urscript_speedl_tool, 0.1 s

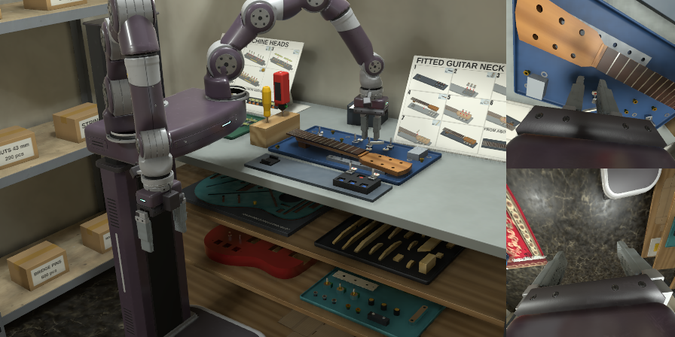R -231 681 1258, 0 100 0, 61 0 79, 94. L 331 684 1858, 1 100 -1, -88 1 47, 26. Base. Camera 767, -2 39 92, 100 5 0

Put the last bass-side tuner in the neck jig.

speedl(in_tool([0.000, 0.000, 0.000, 0.00, 0.00, 0.00]), a=5) # right
rq_move(0) # right
speedl(in_tool([-0.195, 0.065, 0.036, -0.07, -0.02, -0.18]), a=5) # left
rq_move(184) # left
set_base([0.000, 0.000, 0.00])
